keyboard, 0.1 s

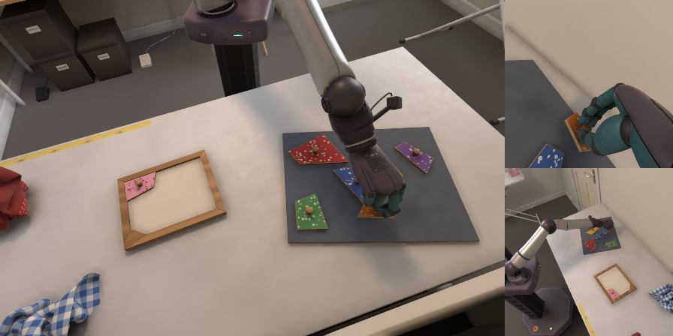R 220 544 257, 11 97 -24, 41 -26 -87, 7, tips 15 36 124, 24 55 125, 6 60 125, -10 41 57, -22 41 52. Camera 614, -7 83 55, 100 9 0

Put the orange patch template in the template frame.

> a22 r1 w7 q2 x7 ring 0 1 -1 little 0 1 -1
